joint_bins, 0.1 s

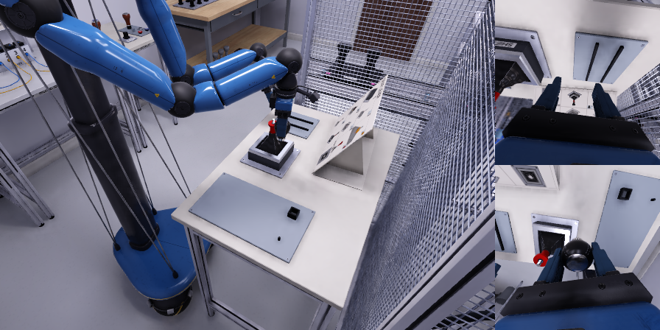R joints -30 41 69 0 -111 -154, 578 76 225, 0 0 -100, 8 -100 0, 52. L joints 35 5 101 24 -87 -51, 505 399 126, 48 -17 -86, 33 95 0, 60. Torso joints 845. Base. Camera 686 -707 786, -20 70 -68, 96 28 0

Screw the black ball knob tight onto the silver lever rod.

121 133 123 128 128 120 115 128 128 128 128 128 128 163 128 128 128 128
